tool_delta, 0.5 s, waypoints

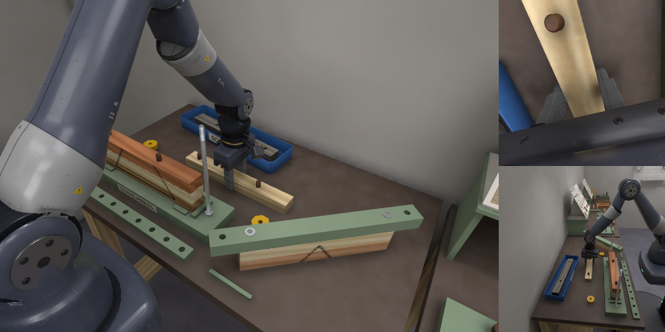R -26 546 625, 0 100 0, -57 0 -82, 40. Base. Camera 1363, 1 62 78, 100 -2 0

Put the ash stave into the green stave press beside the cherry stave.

R500500476500500500490 B500500500
